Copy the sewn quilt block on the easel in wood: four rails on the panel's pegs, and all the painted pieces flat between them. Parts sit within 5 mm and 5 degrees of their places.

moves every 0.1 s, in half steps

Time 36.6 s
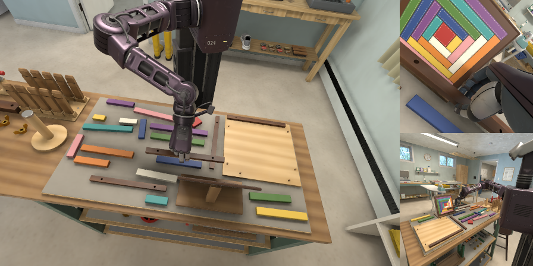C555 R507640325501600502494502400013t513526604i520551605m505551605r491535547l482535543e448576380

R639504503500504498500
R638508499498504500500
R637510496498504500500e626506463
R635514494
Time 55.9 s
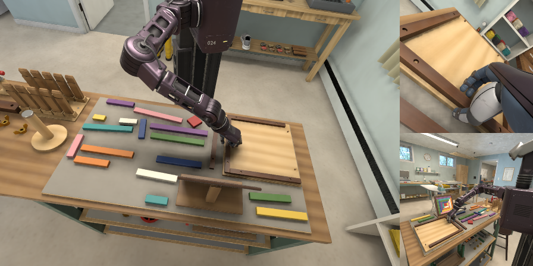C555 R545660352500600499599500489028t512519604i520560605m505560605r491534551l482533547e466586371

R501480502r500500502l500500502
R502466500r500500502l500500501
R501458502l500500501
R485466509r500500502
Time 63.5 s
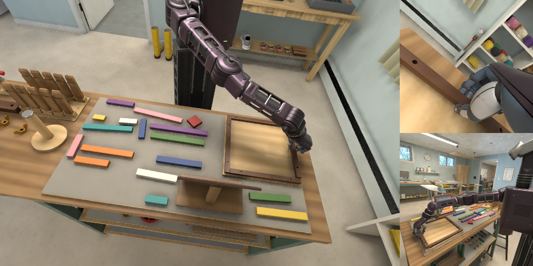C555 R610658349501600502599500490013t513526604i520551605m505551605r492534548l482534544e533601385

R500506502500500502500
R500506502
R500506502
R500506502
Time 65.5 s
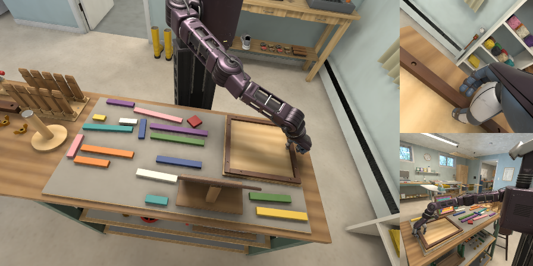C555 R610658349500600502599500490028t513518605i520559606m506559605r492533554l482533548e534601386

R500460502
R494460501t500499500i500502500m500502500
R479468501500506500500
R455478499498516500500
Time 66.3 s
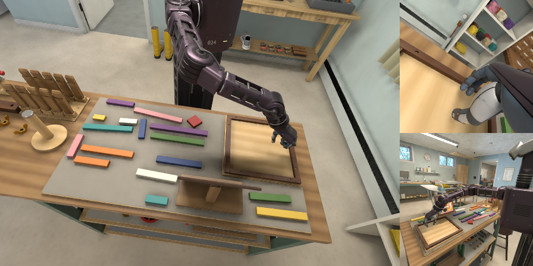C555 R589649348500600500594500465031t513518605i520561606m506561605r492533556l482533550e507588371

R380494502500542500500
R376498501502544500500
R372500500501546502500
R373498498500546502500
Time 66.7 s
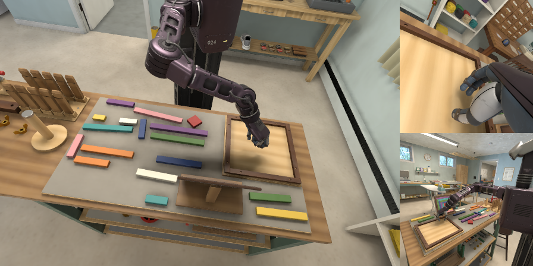C555 R564648348501600500579500439031t513518605i520561606m506561605r492533556l482533550e484583368

R373498498500546502500
R375502498500546502500
R373504498501546502500
R375506498501544502500e408508533
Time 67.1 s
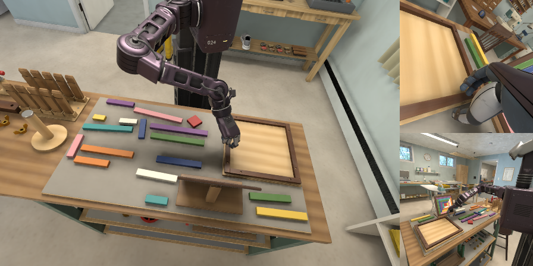C555 R539648347501600500557500418031t513518605i520561606m506561605r492533556l482533550e463585373

R383512498501542502500e417504535
R398516498500538502500
R422516499500528502500
R447514499500520502500
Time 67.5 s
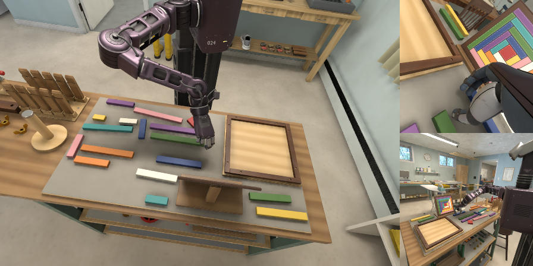C555 R520651346500600500536500407031t513518605i520561606m506561605r492533556l482533550e448586379

R473508500
hold
hold
hold
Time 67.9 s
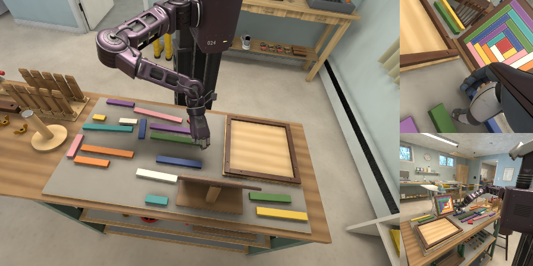C555 R518652346500600500534500406031t513518605i520561606m506561605r492533556l482533550e446587381

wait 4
B500501498
B499506489
B499514474
B499522458
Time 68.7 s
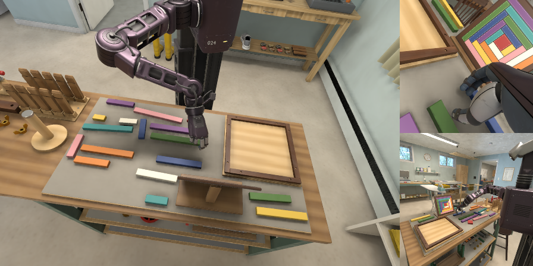C555 R515652347500600500531500405031t513518605i520561606m506561605r492533556l482533550e445587384

B499530444
R504498503 B498536433
B498539427
B499539426
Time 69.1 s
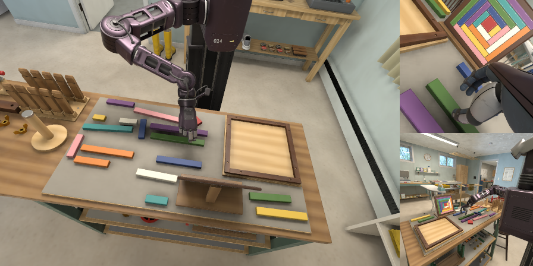C555 R506652355500600500514500401031t513518605i520561606m506561605r492533556l482533550e443587403

B499537429
B499534436
B499528447
B499521460
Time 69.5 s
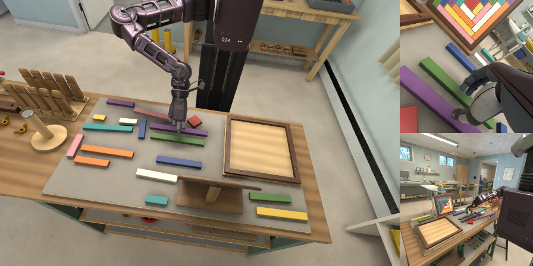C555 R497652365500600500495500400031t513518605i520561606m506561605r492533556l482533550e444587424

B500511477
hold
hold
hold
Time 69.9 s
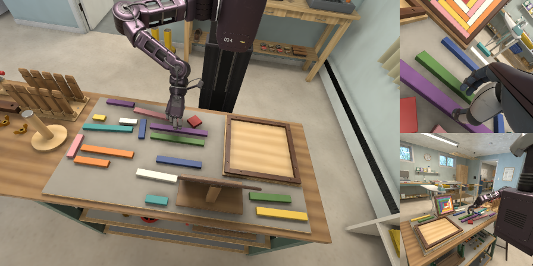C555 R495652366500600500491500400031t513518605i520561606m506561605r492533556l482533550e444587428

hold
hold
R505508505
R504518507
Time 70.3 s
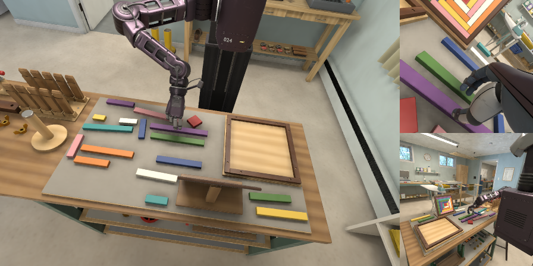C555 R495652367500600500491500400031t513518605i520561606m506561605r492533556l482533550e445587428

R504516507
hold
hold
hold
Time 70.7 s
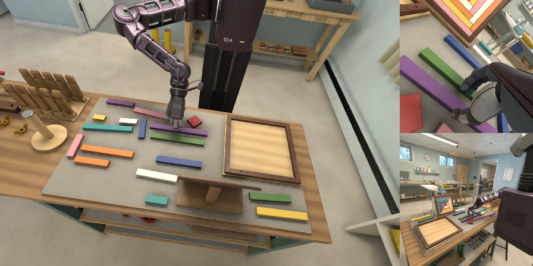C555 R495654367500600500491500400031t513518605i520561606m506561605r492533556l482533550e445588428

R502514498500502500500
R500526498
R500534498
R500530500
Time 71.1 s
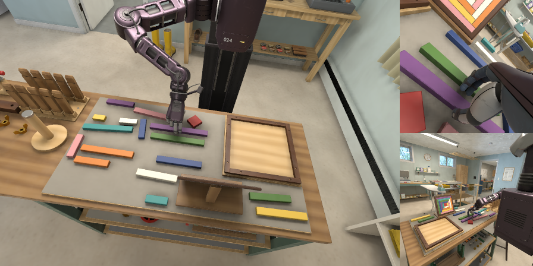C555 R495659367500600500490500400031t513518605i520561606m506561605r492533556l482533550e445591427

R502522502
R502514502
hold
hold
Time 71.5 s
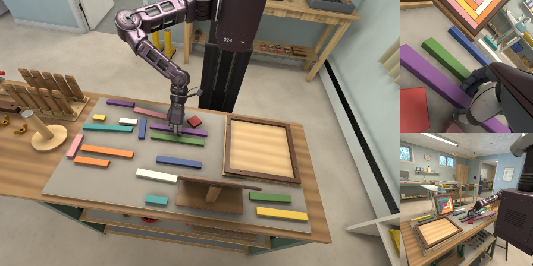C555 R495662367500600500490500400031t513518605i520561606m506561605r492533556l482533550e446593427

hold
Rt500506500i500494500m500495500
hold
Rt500506500i500494500m500495500
Rt500505500i500494500m500495500
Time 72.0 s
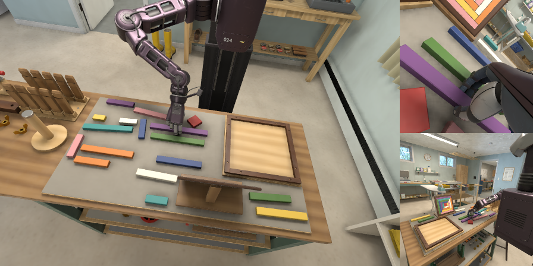C555 R495662367500600500490500400022t513522605i520556606m506557606r492533556l482533550e446593427

Rt500500499i500498500m500494500
Rt500505499i499497499m500498499
Rt501512497i499494498m499496498r500500498l500500499
Rt502520494i498492497m499494497l500500498
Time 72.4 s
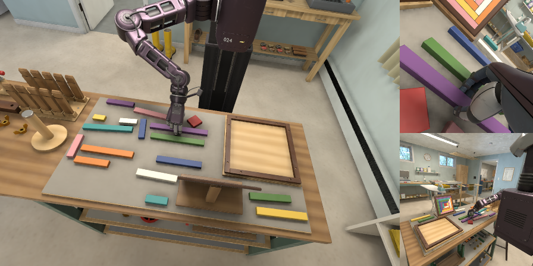C555 R495662367500600500490500400020t512523605i520555606m505555605r492533555l482533549e446593427

R502490502t502520493i499491497m499493496r500500497
R502476502i499490497m500491497l500500498
R504460499t502518494i499489497r500500497l500500498
R509446496m500491497
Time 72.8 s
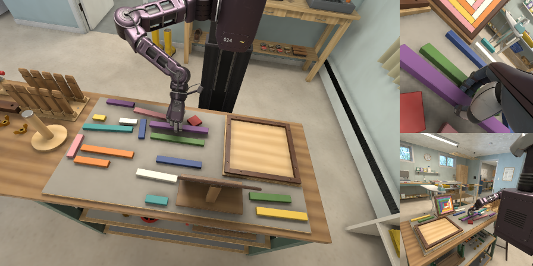C555 R495657367500600500490500400019t513524604i521555605m506555606r492533552l482533547e445591427

R511450496r500500498l501500498e498470498
R508472498r500500498
R504492501
Rr500500498l500500498
hold
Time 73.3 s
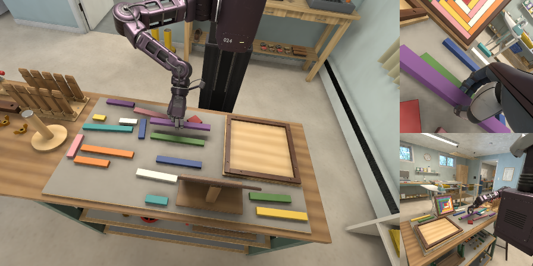C555 R496652366500600500490500400019t513524604i521555606m506555605r492533549l483533544e445587427

R506498499
R528492488
R556484477r499501499l500501499
R588482462
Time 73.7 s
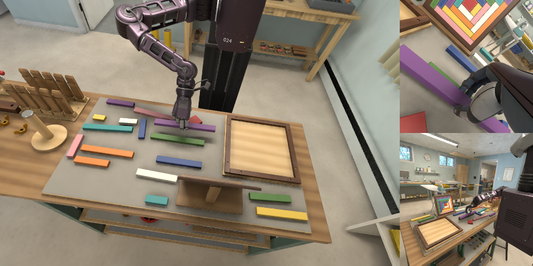C555 R503650363500600500490500400019t513524604i521555606m506555605r492534548l482534543e448587422

R607486454500502500500e579496415
R618492450e595498412
R620494449e599504421
R618498450r500501499l500501500e604500430
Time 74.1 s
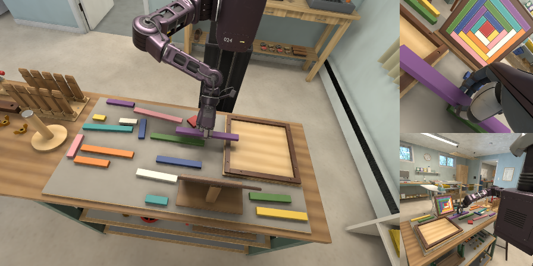C555 R526649353500600501489501401019t513524604i521555606m506555605r491534548l482534543e466587406

R618500450e614488437
R620498449e618492448
R620500449498500498500e620504458
R618502450498502498500e624516467
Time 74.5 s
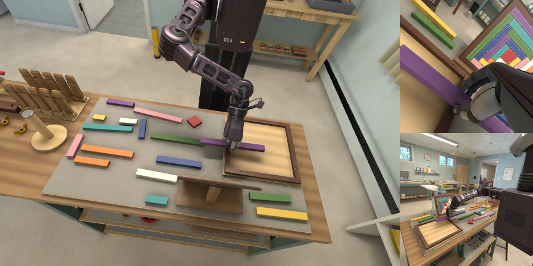C555 R549649343500600500489500401019t513524604i521555606m506555605r492535547l482535543e489586395

R617506450r500501500e624516479
R613510453e624538489
R602512457e615552502
R577518468e590552511
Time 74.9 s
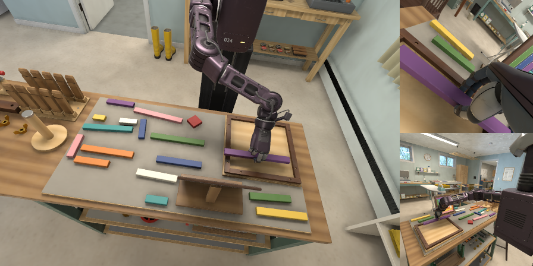C555 R571651333500600500488501401019t513524604i521555606m506555605r492536547l482535543e513593392

R553514477e573536510
R528510488
hold
hold
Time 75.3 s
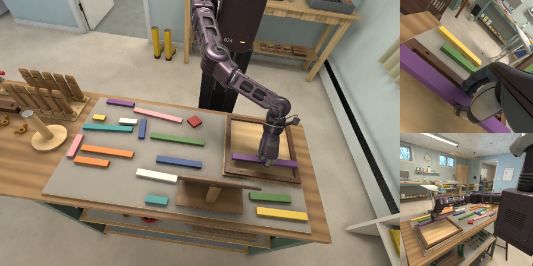C555 R576653331500600500488500401019t513524604i521555606m506555605r492536547l482535543e523597394

hold
hold
hold
R498498500
hold
